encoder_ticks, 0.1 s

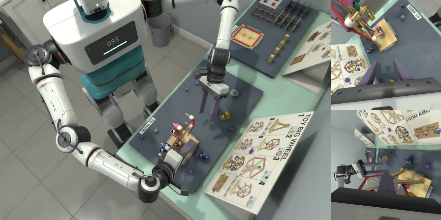R joints 74 14 -64 42 -58 83 8, 570 28 186, -22 84 -50, 12 -48 -87, 0. L joints 96 61 -105 113 -90 50 -49, 493 179 119, 30 -40 -87, -93 9 -36, 60. Torso joints 360. Base. Camera 744 -178 972, -39 24 -89, 60 80 -5
2890,2202,1324,2531,1391,2990,2136,0,3141,2739,850,3329,1028,2613,1493,60,360,0,0,2048

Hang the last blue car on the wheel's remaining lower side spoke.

2891,2203,1325,2531,1392,2992,2136,0,3076,2686,877,3179,1143,2538,1514,60,359,0,0,2048
